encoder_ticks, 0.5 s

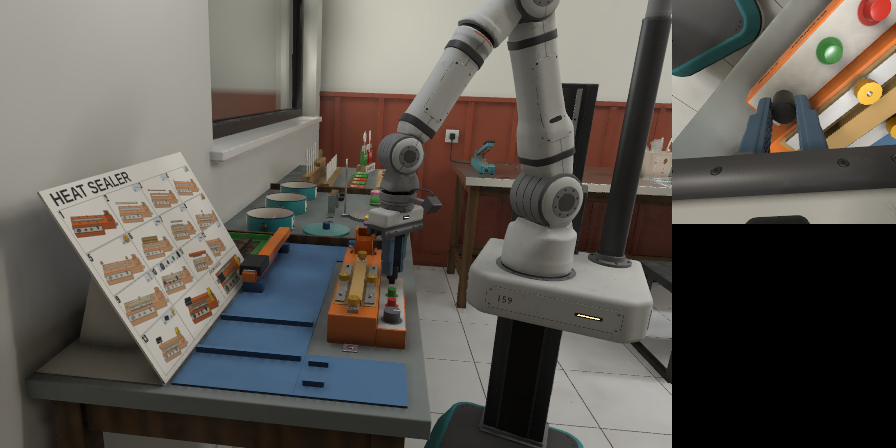R joints 45 11 136 1 32 66, 308 -244 868, 1 0 -100, 93 -36 1, 21. Torso joints 428. Base. Camera 1154 49 1201, -86 -43 -27, -45 89 3
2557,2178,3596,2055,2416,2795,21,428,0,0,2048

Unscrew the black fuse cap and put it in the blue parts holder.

2554,2176,3598,2045,2414,2068,0,428,0,0,2048
